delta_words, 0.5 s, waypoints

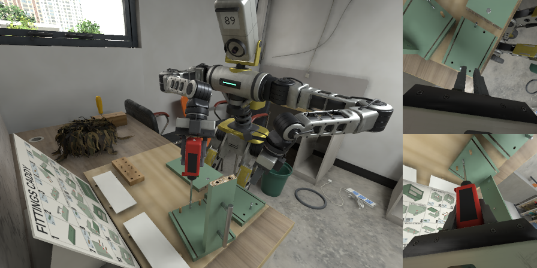R -6 319 482, -3 85 -52, 100 1 -5, 42. L 200 400 524, -22 97 14, 55 0 84, 17. Base. Camera 533, 3 43 90, 100 -6 0

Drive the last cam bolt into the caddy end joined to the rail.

R down 5 tipaway 0 close 10 L right 0 tipaway 0 B500500500
